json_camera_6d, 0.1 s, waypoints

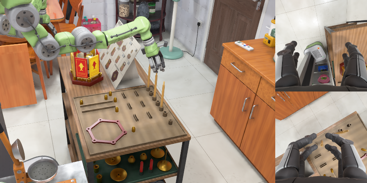R 117 -123 1656, 38 80 46, -17 55 -82, 22, tips 18 -19 147, 18 19 147, -18 18 146, -18 -18 146. L -605 -364 2043, -4 83 55, 99 -3 13, 126, tips 18 74 147, 18 -74 147, -18 -74 147, -18 74 147. Base. Camera 1028, 4 -83 -56
{"right": {"position": [0.117, -0.123, 1.656], "rotation": [0.909, -0.232, -0.347, -0.173, 0.547, -0.819], "gripper": 0.022, "thumb": [0.018, -0.019, 0.147], "index": [0.018, 0.019, 0.147], "middle": [-0.018, 0.018, 0.146], "ring": [-0.018, -0.018, 0.146]}, "left": {"position": [-0.605, -0.364, 2.043], "rotation": [-0.124, -0.553, 0.824, 0.991, -0.034, 0.126], "gripper": 0.126, "thumb": [0.018, 0.074, 0.147], "index": [0.018, -0.074, 0.147], "middle": [-0.018, -0.074, 0.147], "ring": [-0.018, 0.074, 0.147]}, "base": [0.000, 0.000, 0.000]}

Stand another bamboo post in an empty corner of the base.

{"right": {"position": [0.116, -0.115, 1.662], "rotation": [0.909, -0.232, -0.348, -0.174, 0.548, -0.819], "gripper": 0.023, "thumb": [0.018, -0.019, 0.147], "index": [0.018, 0.019, 0.147], "middle": [-0.018, 0.019, 0.146], "ring": [-0.018, -0.018, 0.146]}, "left": {"position": [-0.606, -0.364, 2.043], "rotation": [-0.124, -0.553, 0.824, 0.991, -0.034, 0.126], "gripper": 0.126, "thumb": [0.018, 0.074, 0.147], "index": [0.018, -0.074, 0.147], "middle": [-0.018, -0.074, 0.147], "ring": [-0.018, 0.074, 0.147]}, "base": [0.000, 0.000, 0.000]}
